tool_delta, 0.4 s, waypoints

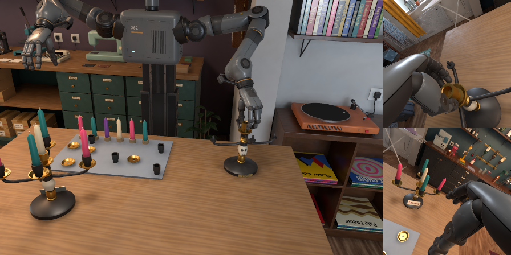R -534 302 1110, 11 98 -16, -18 -14 -97, 96, tips 17 -13 122, 29 106 123, 6 107 125, -18 107 121. L 227 491 1046, -1 100 0, -43 0 90, 34, tips 17 -21 124, 26 -72 124, 6 -71 124, -13 -40 66. Camera 1557, 2 44 90, 100 -3 0

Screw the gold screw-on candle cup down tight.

R500500500 L498498499500500398499t500501500i500500500m500500500r500500500
